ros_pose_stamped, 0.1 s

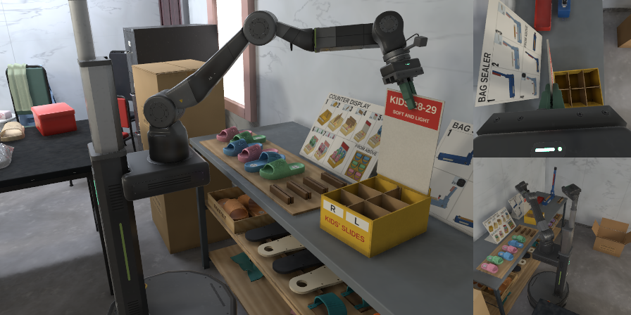R 611 -574 359, 7 -46 -88, -99 -12 -2, 2. Base. Camera -251 -1360 621, 37 86 -35, 91 -40 -4
pose: {position: {x: 0.6113, y: -0.5737, z: 0.3593}, orientation: {x: 0.726, y: -0.644, z: 0.186, w: 0.153}}
gripper: {position: 0.0022}
base: {forward: 0.0000, left: 0.0000, turn_left: 0.000}

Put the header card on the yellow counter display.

pose: {position: {x: 0.6113, y: -0.5779, z: 0.3530}, orientation: {x: 0.726, y: -0.644, z: 0.186, w: 0.152}}
gripper: {position: 0.0000}
base: {forward: -0.0001, left: -0.0001, turn_left: 0.000}
